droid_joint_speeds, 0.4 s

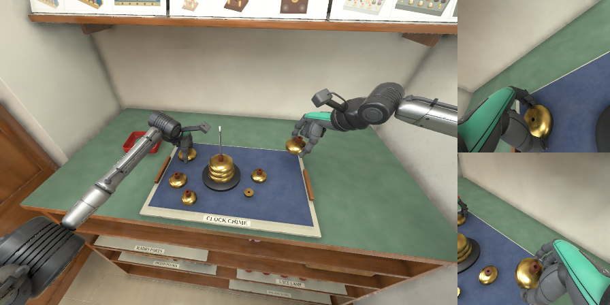R joints 97 72 -91 112 72 -51 53, 554 -230 146, 0 28 -96, 100 -1 0, 38, tips 15 10 124, 15 82 125, 6 45 63, -10 43 56, -22 42 51. L joints 53 19 -40 78 21 -73 33, 664 123 26, 0 -1 -100, -100 0 0, 64, tips 15 -7 125, 23 -86 126, 6 -85 125, -10 -40 58, -21 -40 53. Torso joints 244. Base. Camera 161 -5 483, 74 -4 -68, -5 -100 1

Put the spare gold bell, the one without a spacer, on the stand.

[0.00, 0.02, 0.00, 0.03, -0.01, 0.00, 0.01, 0.75, 0.000, 0.000, 0.000, 0.000, 0.000, 0.000, 0.000, 0.000, 0.000, 0.000, 0.000, 0.000, 0.000, 0.000, 0.000, 0.03, 0.01, 0.02, 0.08, 0.02, -0.09, 0.00, 0.50, 0.001, -0.010, -0.004, 0.000, 0.009, -0.001, 0.000, 0.012, -0.001, 0.000, 0.000, -0.003, -0.001, -0.003, -0.001, 0.000, 0.000, 0.000, 0.000]
